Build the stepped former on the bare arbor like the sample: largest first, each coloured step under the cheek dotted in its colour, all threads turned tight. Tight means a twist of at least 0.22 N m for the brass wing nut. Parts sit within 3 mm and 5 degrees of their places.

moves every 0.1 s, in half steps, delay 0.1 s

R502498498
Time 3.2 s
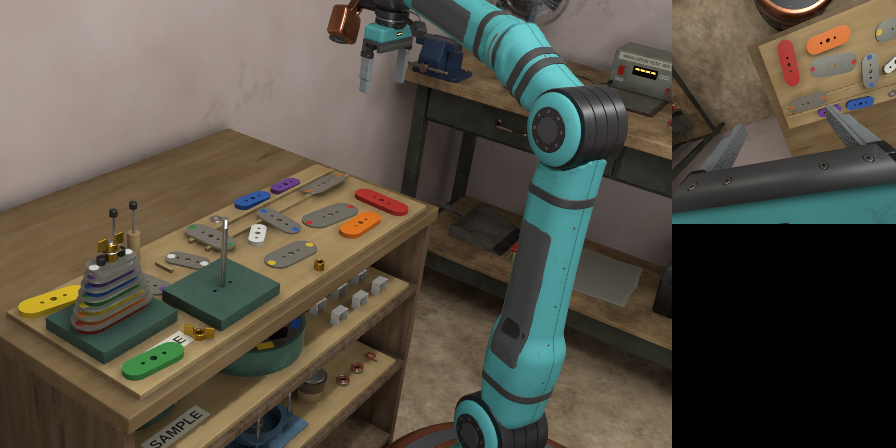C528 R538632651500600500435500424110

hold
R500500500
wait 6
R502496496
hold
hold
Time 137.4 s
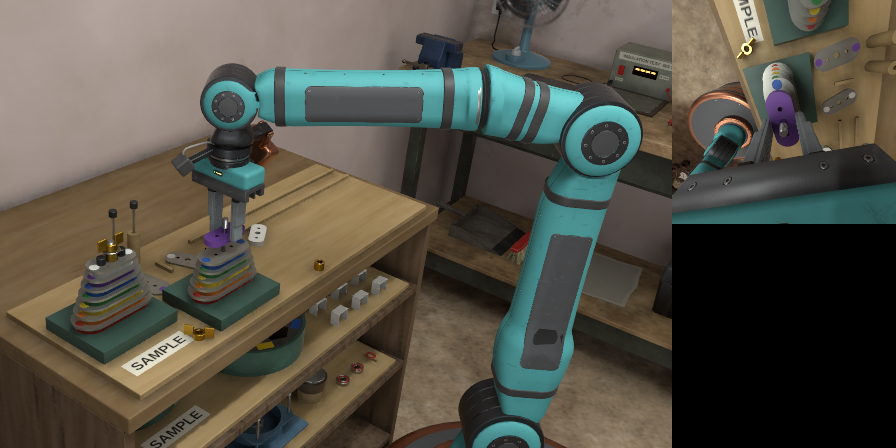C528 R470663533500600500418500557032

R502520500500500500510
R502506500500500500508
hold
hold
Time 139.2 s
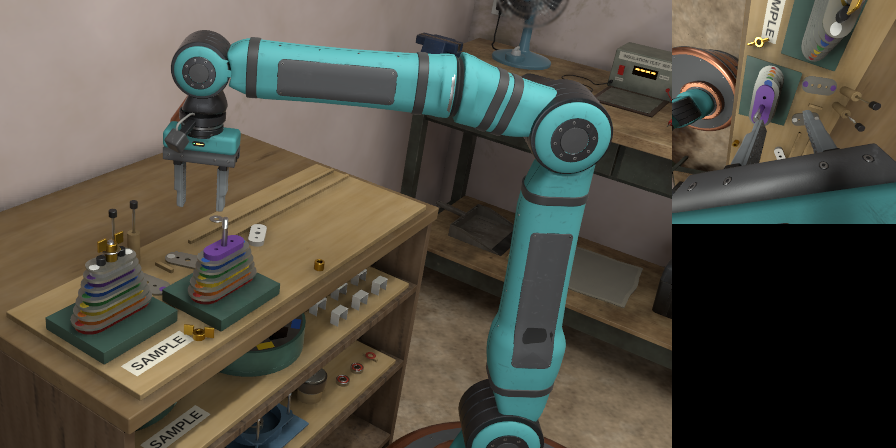C528 R459651534501600500400501503052

R448558511500424500500
R448566509500422500500
R448566509500422500500
R448566509500422502500
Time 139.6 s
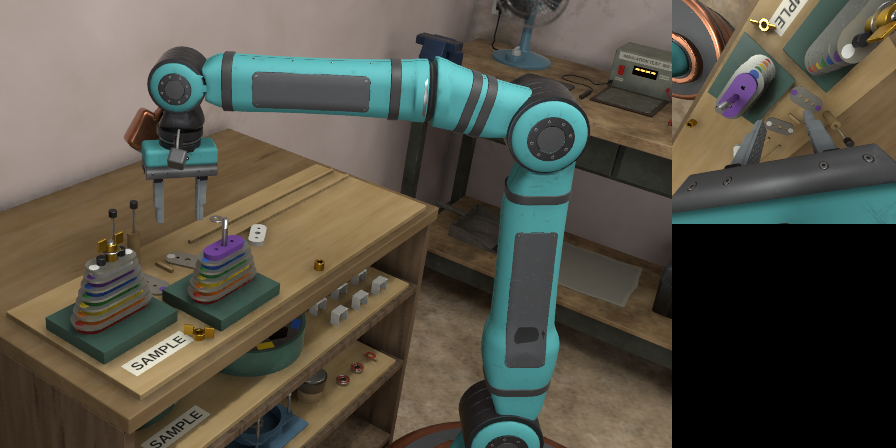C528 R450660536501600500408501461052

R448566509498424502500
R450566508498424502500
R454570508500432500500
R462572508500440500500
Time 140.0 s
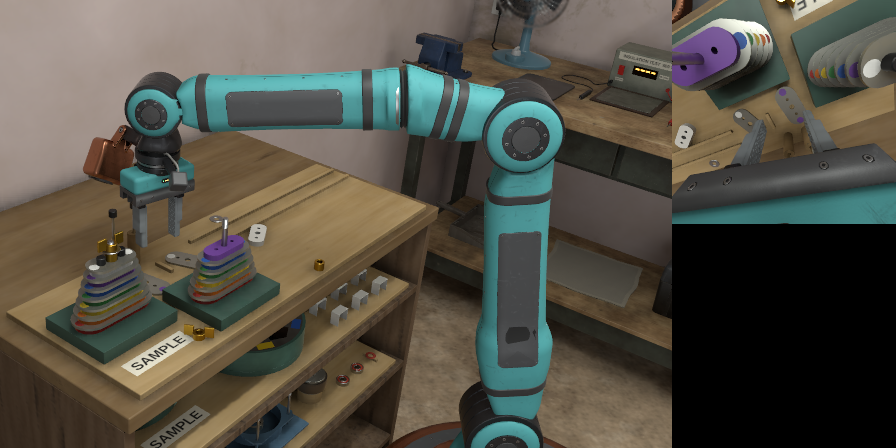C528 R441671537500600500433500426052

R476570505500460500500
R488560505
R498540502
hold
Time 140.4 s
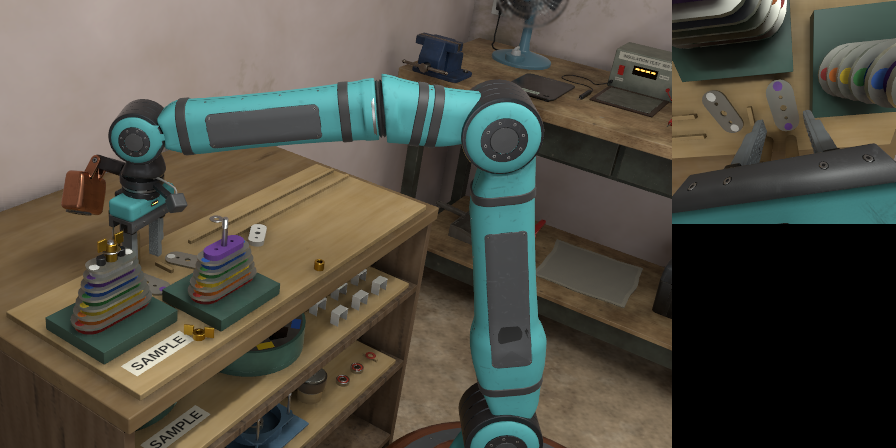C528 R436683538501600500456500410052

hold
hold
hold
R502514500
R502530500
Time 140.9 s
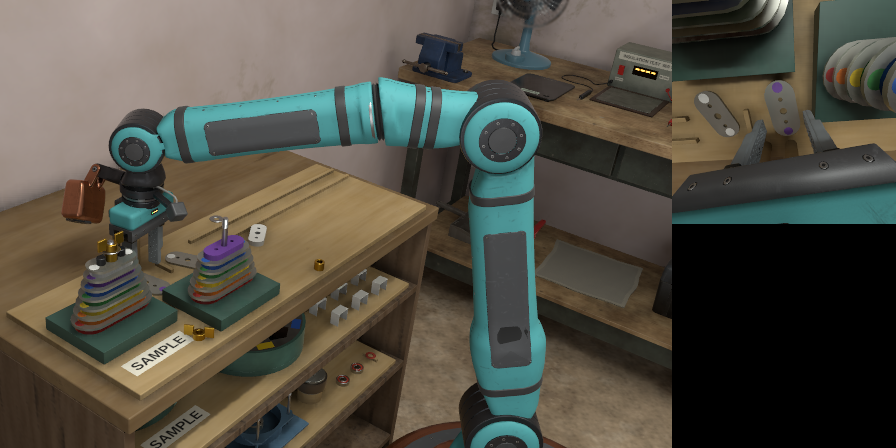C528 R436685539500600500456500410052

R502538500
R502534500
R502520500
hold
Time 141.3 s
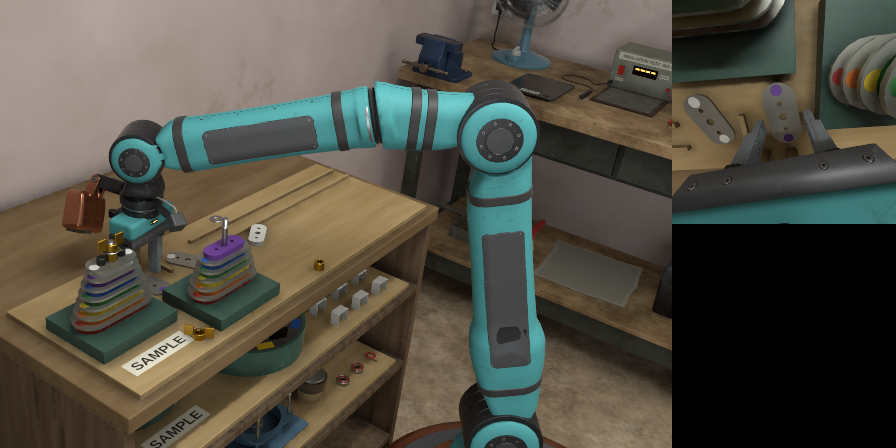C528 R436691538501600500456500410052

hold
R504498502500500500483
hold
hold
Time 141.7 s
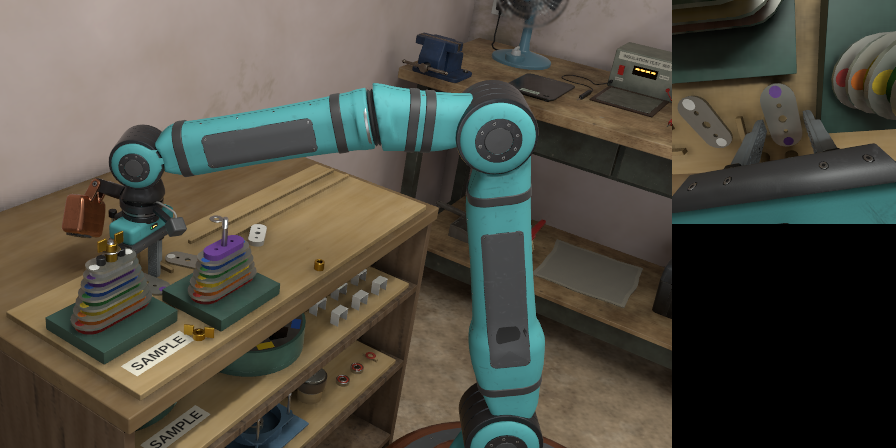C528 R436692538500600500456500410052

R502498500
hold
R502498500500500502491
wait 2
R502498500500500500500
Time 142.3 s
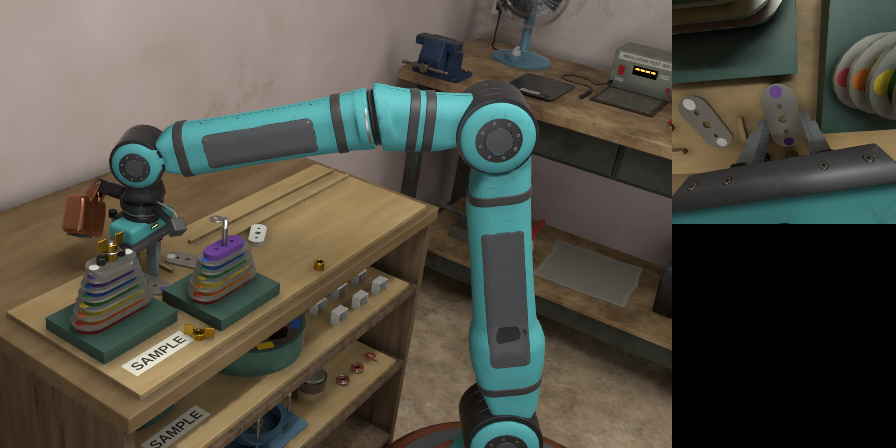C528 R436692539500600500456500410043

hold
hold
hold
R502476500
R504450500
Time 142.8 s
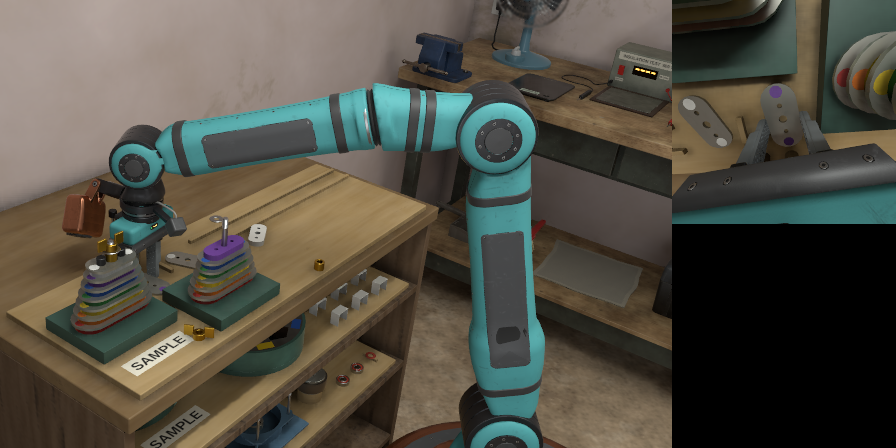C528 R436692539500600500456500410043

R504410500
R508384500500506500500
R522384497500528500500
R538400494500550500500
